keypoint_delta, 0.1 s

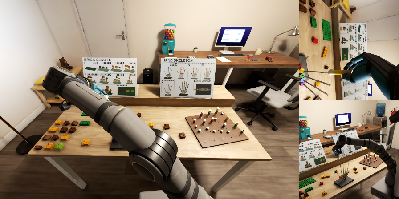R -196 321 413, 52 83 20, -37 1 93, 7, tips 13 29 104, 20 49 105, 5 48 105. Base. Camera 1415, 0 62 79, 100 0 0

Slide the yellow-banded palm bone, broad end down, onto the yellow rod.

R505504498492503503497503490t500505499i499497499m500498499 B500500500
